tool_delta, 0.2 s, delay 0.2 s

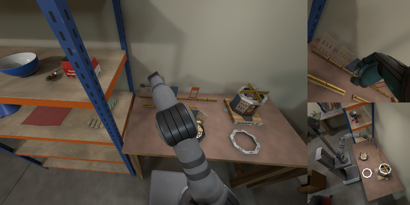R 33 528 584, 2 100 8, 30 -8 95, 19, tips 13 23 104, 18 56 106, 4 55 105. Base. Camera 668, 0 73 68, 100 0 0

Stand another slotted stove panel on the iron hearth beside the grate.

R502500500500500500500t500500500i500500500m500500500 B499571501
